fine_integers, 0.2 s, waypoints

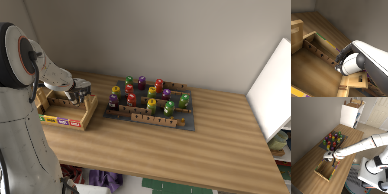R 600 174 68, 1 -1 -100, 100 2 1, 3, tips 22 53 177, 34 78 177, 9 77 176, -14 61 79, -31 59 72. Base. Camera -43 -206 743, 74 2 -67, 9 -99 7
59972,17390,6821,21850,22383,-80,322,2218,5293,17660,3424,7823,17743,898,7667,17591,-1396,6123,7917,-3128,5942,7207,0,0,0

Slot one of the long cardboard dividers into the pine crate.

59987,17408,6807,21847,22387,-78,1261,2128,4892,17611,3425,8238,17736,896,8189,17636,-1394,5909,8437,-3081,5732,7674,-7,-3,0
